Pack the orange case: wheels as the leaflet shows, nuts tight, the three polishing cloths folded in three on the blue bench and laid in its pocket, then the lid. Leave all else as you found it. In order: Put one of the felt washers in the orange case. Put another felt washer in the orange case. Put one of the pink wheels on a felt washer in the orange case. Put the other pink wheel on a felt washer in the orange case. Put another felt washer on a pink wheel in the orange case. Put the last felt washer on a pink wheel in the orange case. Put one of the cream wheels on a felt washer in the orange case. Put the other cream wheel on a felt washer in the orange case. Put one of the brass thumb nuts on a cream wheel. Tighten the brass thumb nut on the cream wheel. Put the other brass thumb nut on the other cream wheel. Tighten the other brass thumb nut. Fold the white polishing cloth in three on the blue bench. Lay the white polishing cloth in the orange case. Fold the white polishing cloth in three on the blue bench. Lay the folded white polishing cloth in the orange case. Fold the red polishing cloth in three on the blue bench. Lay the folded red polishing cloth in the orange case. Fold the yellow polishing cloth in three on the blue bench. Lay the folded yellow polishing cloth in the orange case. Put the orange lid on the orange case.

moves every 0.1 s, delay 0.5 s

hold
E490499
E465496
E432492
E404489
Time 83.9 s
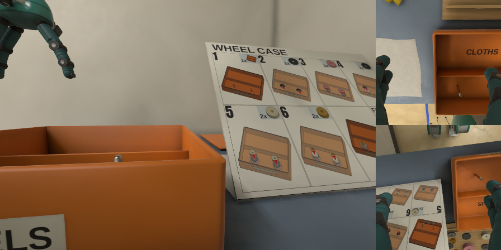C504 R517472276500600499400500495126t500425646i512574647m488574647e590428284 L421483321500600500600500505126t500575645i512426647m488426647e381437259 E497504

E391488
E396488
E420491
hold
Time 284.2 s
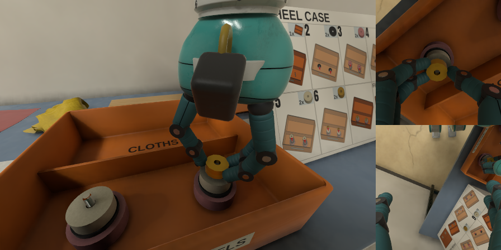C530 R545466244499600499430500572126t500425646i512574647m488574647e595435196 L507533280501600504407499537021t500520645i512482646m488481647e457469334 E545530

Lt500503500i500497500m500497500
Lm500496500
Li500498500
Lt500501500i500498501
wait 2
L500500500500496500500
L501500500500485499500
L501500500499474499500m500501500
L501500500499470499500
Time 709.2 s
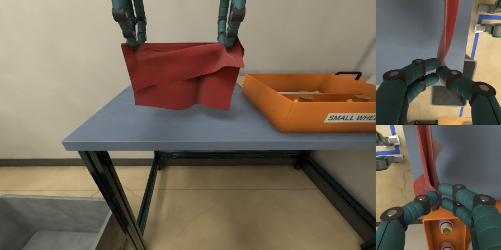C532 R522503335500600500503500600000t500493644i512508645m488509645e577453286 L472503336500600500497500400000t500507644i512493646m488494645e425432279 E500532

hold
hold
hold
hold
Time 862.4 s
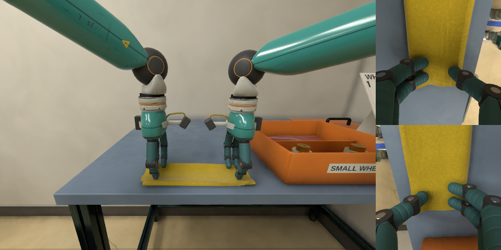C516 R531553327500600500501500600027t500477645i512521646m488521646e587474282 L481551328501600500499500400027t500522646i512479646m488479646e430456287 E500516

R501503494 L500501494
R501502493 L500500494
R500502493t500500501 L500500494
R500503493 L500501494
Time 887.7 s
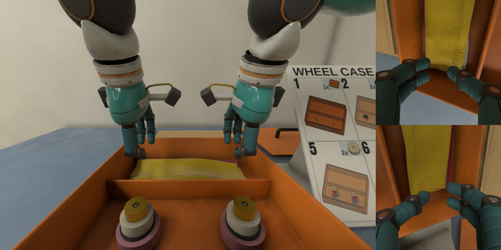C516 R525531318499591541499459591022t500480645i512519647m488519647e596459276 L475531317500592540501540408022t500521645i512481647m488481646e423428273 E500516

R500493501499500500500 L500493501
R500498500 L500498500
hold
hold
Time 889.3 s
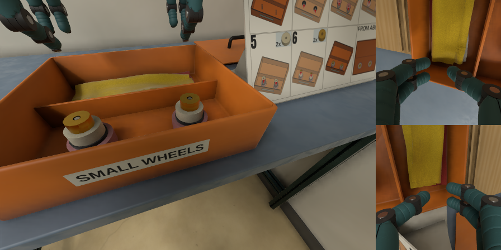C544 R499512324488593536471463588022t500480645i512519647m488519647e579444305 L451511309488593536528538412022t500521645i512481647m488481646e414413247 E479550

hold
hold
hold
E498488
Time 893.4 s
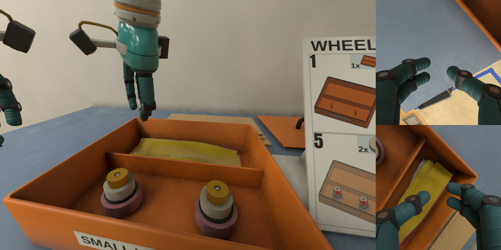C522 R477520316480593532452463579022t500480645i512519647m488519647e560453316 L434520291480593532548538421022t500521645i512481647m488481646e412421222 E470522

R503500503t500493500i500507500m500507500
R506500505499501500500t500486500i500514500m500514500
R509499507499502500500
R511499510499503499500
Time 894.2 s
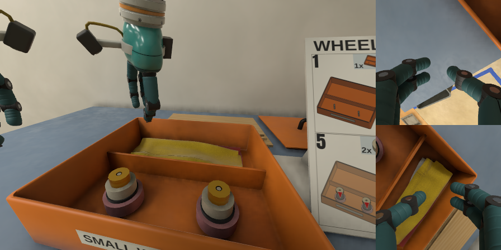C522 R479520319481593532453463580044t500469646i512529647m488529647e563453316 L434520291480593532547538420022t500521645i512481647m488481646e412421222 E470522

R524498522497505499500
R527498524497506499500
R529497526496507498500e521496495
R531497527496507498500e520496495
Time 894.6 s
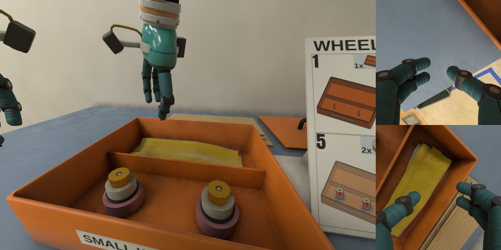C522 R487520325484594529458467584050t500466646i512533647m488533647e569453315 L434520291480593532547538420022t500521645i512481647m488481646e412421222 E470522

R532497529496507498500e519498495
R533499529496508498500e517500495
R533497528496508499500
R534498526496507498500
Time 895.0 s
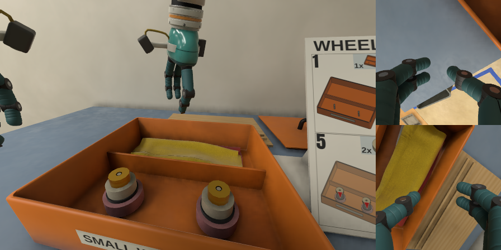C522 R498519335489596525465472590050t500466646i512533647m488533647e579453314 L434520291480593532547538420022t500521645i512481647m488481646e412421222 E470522

R535499524496507498500
R537499521496507499500
R539499517497507500500
R541499514497506500500
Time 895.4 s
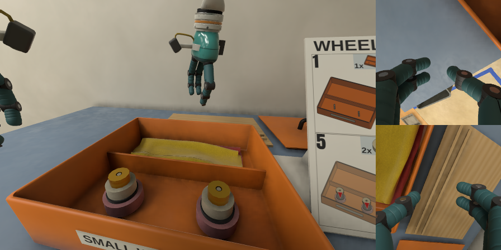C522 R513518348494598520475479595050t500466646i512533647m488533647e587452311 L434520291480593532547538420022t500521645i512481647m488481646e413421222 E470522

R542500511497506499500
R542500511497506499500e518496490
R541500511497506500500
R542500511497507500500
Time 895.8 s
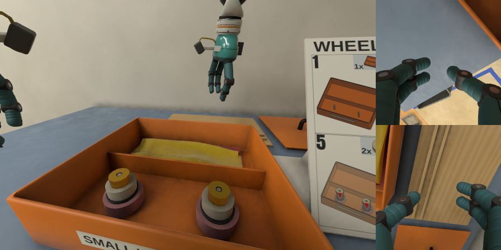C522 R527518356497599515484484597050t500466646i512533647m488533647e592453310 L434520291480593532547538420022t500521645i512481647m488481646e413422222 E470522

R542499510497507500500
R543501509497506500500
R542502506497505500500
R542503503498505499500
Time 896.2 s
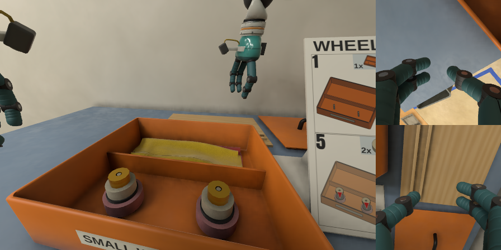C522 R548518362499599510494490599050t500466646i512533647m488533647e602452305 L434520291480593532547537420022t500521645i512481647m488481646e412422222 E470522

R542504499498505499500
R542506496498504500500
R542507495499503500500
R542507494499503500500
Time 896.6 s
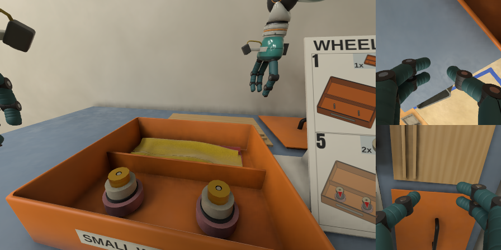C522 R567518366499600506504494600050t500466646i512533647m488533647e609453301 L434520291480593532547538420022t500521645i512481647m488481646e412421222 E470522

R540506493499503500500
R536505494499503500500
R532505495499503500500
R529505495499503500500
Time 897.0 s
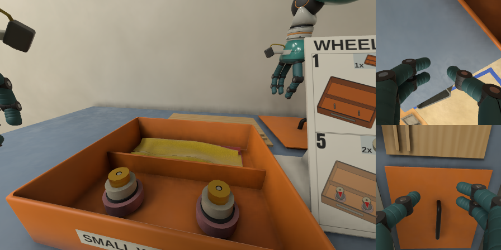C522 R585520365500600503510497599050t500466646i512533647m488533647e616452295 L434520291480593532547538420022t500521645i512481647m488481646e412421222 E470522

R526504496499502500500
R523504496499501500500
R519503497499501500500
R515503498500502500500
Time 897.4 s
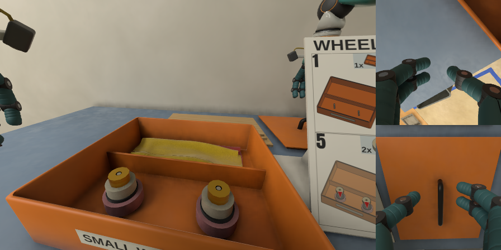C522 R600522362500600502514498599050t500466646i512533647m488533647e620452291 L434520291480593532547538420022t500521645i512481647m488481646e412421222 E470522

R511502498
R509501498
R505501499
R502501500499500500500
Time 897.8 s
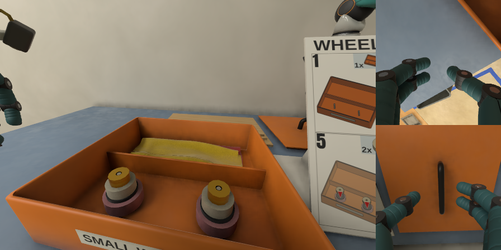C522 R612524360500600500517500599050t500466646i512533647m488533647e623452287 L434520291480593532547538420022t500521645i512481647m488481646e412421222 E470522

hold
hold
hold
hold
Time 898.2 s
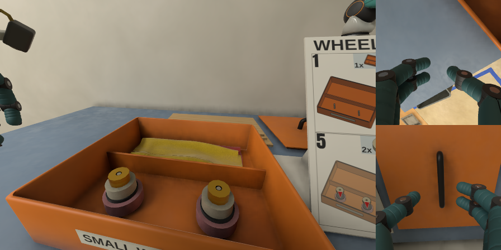C522 R616525360500600501518499598050t500466646i512533647m488533647e624451286 L434520291480593532547538420022t500521645i512481647m488481646e412421222 E470522

R500502500t500504500i500496500m500496500
R501506501t500505500i500495500m500495500
R502511501t500505500i500495500m500495500
R503515502t500505500i500495500m500495500
R504517502t500502500i500498500m500498500
R504518501500500499500t500505499i500496499m500496499
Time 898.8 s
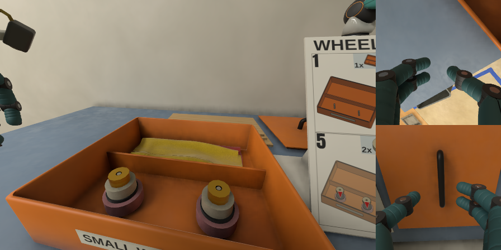C522 R616525360500600500518500598050t500466646i512533647m488533647e623452287 L434520291480593532547538420022t500521645i512481647m488481646e412421222 E470522

R503517501t500503500i500497500m500497500
R502517501t500505499i500496499m500496499
R501517501t500501500i500499500m500499500
R500516501
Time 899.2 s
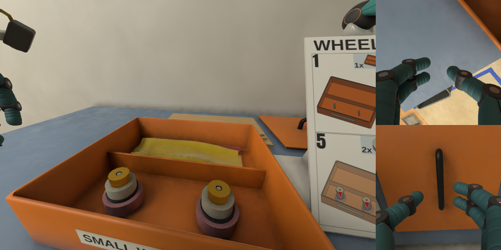C522 R617530360500600500518500598039t500472646i512527647m488527647e623454288 L434520291480593532547538420022t500521645i512481647m488481646e412421222 E470522

R500512500e497500503
R500508500
R499504500501500500500
hold
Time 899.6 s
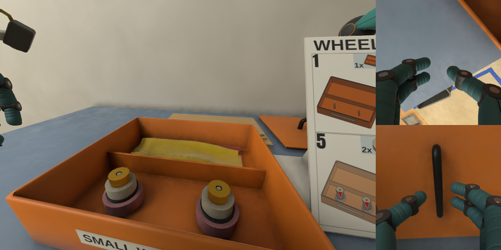C522 R618538360501600500518500598031t500476645i512524646m488524646e622456290 L434520291480593532547538420022t500521645i512481647m488481646e412421222 E470522

hold
hold
hold
hold
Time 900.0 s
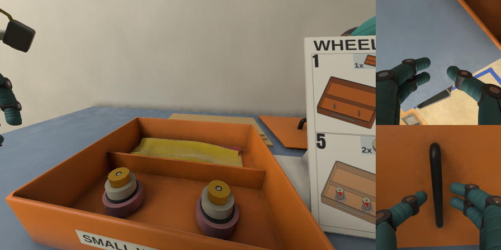C522 R618542361500600500518500598031t500476645i512524646m488524646e621456291 L434520291480593532547538420022t500521645i512481647m488481646e412421222 E470522

Rt500504500i500496500m500496500
hold
Rm500496500
Rt500504500i500496500m500496500
Rt500504500i500496500m500496500
Ri500496500m500496500
Rt500504500i500496500m500496500
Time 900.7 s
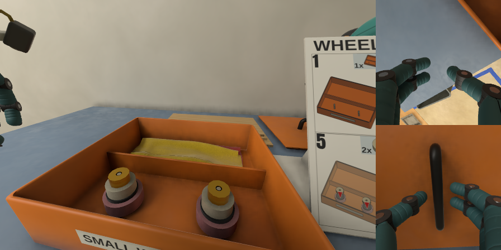C522 R618543360501600500519499598030t500476645i512524646m488524646e621456291 L434520291480593532547538420022t500521645i512481647m488481646e412421222 E470522

Rt500504500i500496500m500496500
Ri500496500m500496500
Rt500504500i500496500m500496500
Rt500499500i500496500m500496500
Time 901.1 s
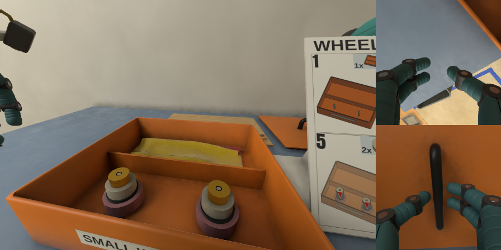C522 R618543360501600500519499598019t500482645i512518646m488518646e621456291 L434520291480593532547538420022t500521645i512481647m488481646e412421222 E470522

Rt500501500i500499500m500499500
Rt500512494i500491496m500491496
R500500500t500525487i500483492m500483492
Rt500531481i500477488m500476488
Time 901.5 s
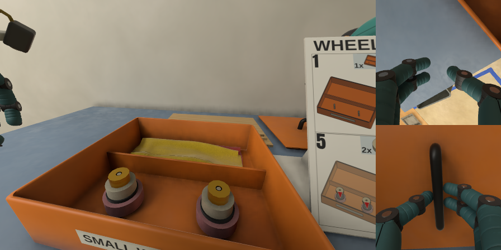C522 R618543360501600500519499598011t500485645i512514646m488514646e621456291 L434520291480593532547538420022t500521645i512481647m488481646e412421222 E470522

Rm500477488
Ri500477488m500476488
Rt500528483
hold
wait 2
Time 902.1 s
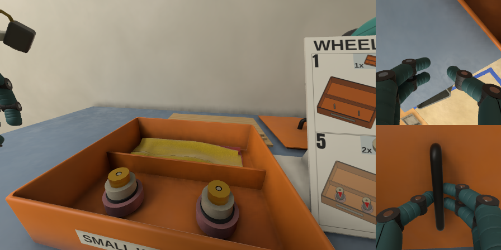C522 R618543361501600500518500598006t500488644i512512646m488512646e621456291 L434520291480593532547538420022t500521645i512481647m488481646e412421222 E470522

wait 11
R499497499
hold
hold
hold
R500495500
R500492500
R500488500
R500483500
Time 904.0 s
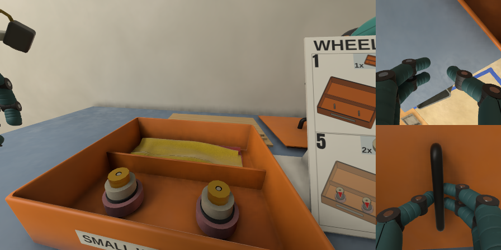C522 R618543360501600500518499598006t500489644i512512646m488511646e621456290 L434520291480593532547538420022t500521645i512481647m488481646e412421222 E470522

R500481500499500501500
R500481500
R499482500
R499482500
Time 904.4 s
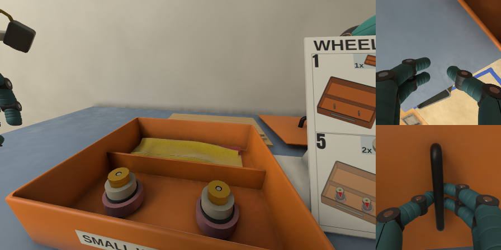C522 R618540360500600500518500598006t500489644i512512646m488511646e621455290 L434520291480593532547538420022t500521645i512481647m488481646e412421222 E470522

R498483500
R498483500
R499486500
R499491500
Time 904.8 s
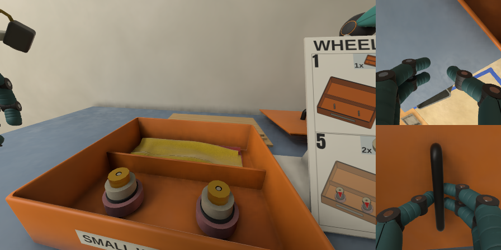C522 R618533361500600500519500598006t500489644i512512646m488511646e622454289 L434520291480593532547538420022t500521645i512481647m488481646e412421222 E470522

R499495500
hold
hold
hold
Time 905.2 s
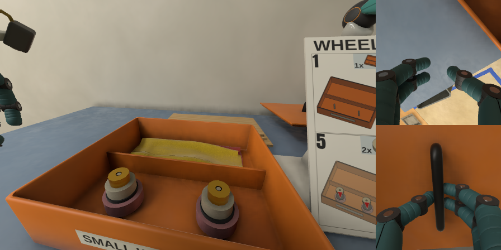C522 R617526361500600500518500598006t500489644i512512646m488511646e622452288 L434520291480593532547538420022t500521645i512481647m488481646e412421222 E470522

hold
hold
hold
R500500500
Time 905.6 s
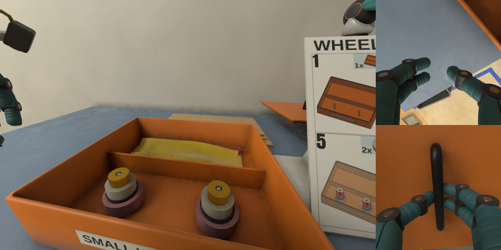C522 R617525361500600500519501598006t500489644i512512646m488511646e622452288 L434520291480593532547538420022t500521645i512481647m488481646e412421222 E470522

hold
hold
hold
R497497500t500527484i500476488m500476487
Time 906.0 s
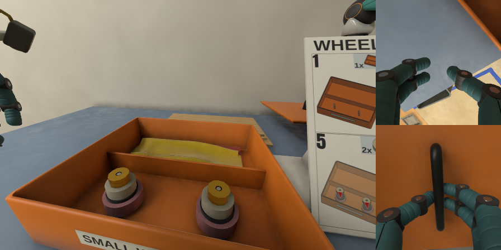C522 R617525361500600500519500598006t500489644i512512646m488511646e622452288 L434520291480593532547538420022t500521645i512481647m488481646e412421222 E470522

R493496500
R490495501
R489493502
R487492502
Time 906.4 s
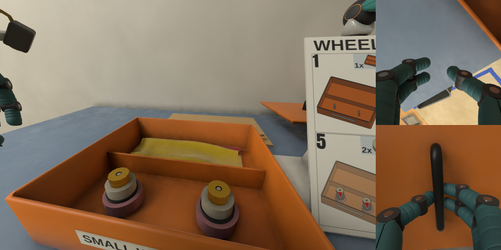C522 R617526361500600500518500598006t500489644i512512646m488511646e622452288 L434520291480593532547538420022t500521645i512481647m488481646e412421222 E470522

R484492502
R482491503
R479490504
R477490504
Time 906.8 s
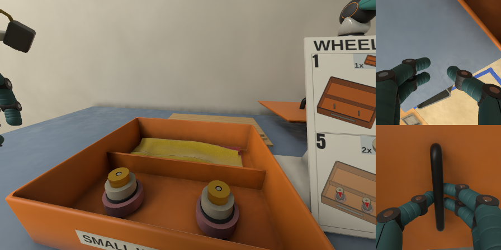C522 R613524362500600500518500598006t500488644i512511646m488511646e622452288 L434520291480593532547538420022t500521645i512481647m488481646e412421222 E470522

R475490504
R472489504501501500500
R469490505
R466491506500500500500
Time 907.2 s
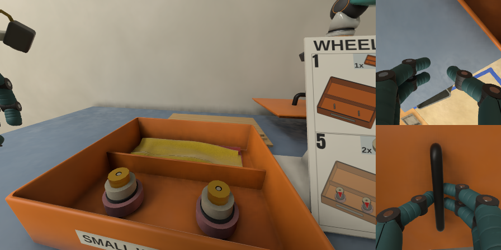C522 R606521363500600500518500598006t500488644i512511646m488511646e620452290 L434520291480593532547538420022t500521645i512481647m488481646e412421222 E470522

R463493506
R462495506e482499515
R461496507e480499515
R460497507e478501517
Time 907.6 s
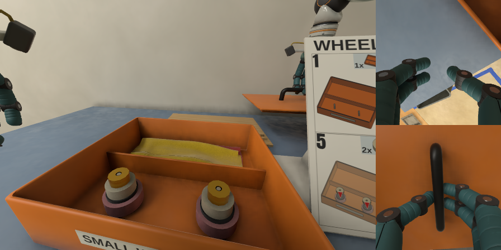C522 R595517365500600500519500598006t500488644i512511646m488511646e618452293 L434520291480593532547538420022t500521645i512481647m488481646e412421222 E470522

R460499507e477502516
R461498507
R460495507
R461497506
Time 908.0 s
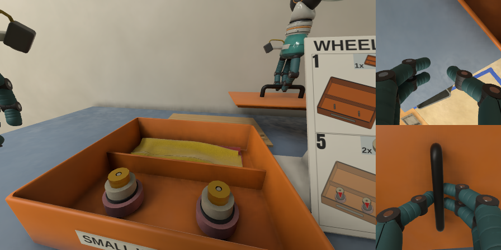C522 R579515368500600500519500598006t500488644i512511646m488511646e611452298 L434520291480593532547538420022t500521645i512481647m488481646e412421222 E470522

R460498506
R460498505
R460497502
R461497498
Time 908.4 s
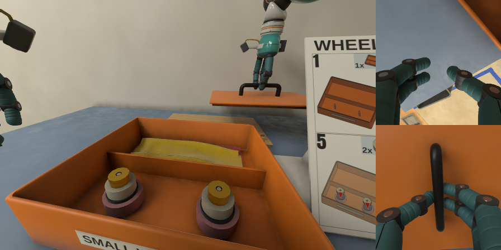C522 R561515371500600500519500598006t500488644i512511646m488511646e601453305 L434520291480593532547538420022t500521645i512481647m488481646e412421222 E470522

R462498495
R462498492e477497505
R462498489e478496504
R463499486e480498503
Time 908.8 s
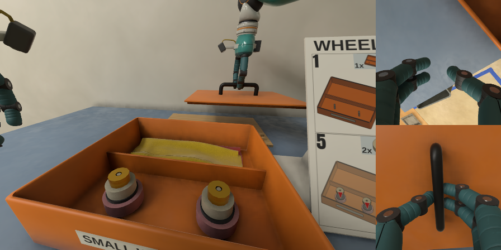C522 R544514373500600500519500598006t500488644i512511646m488511646e589455311 L434520291480593532547538420022t500521645i512481647m488481646e412421222 E470522

R464499484e481499503
R468499482e485498502
R472500478e490497501
R478498473
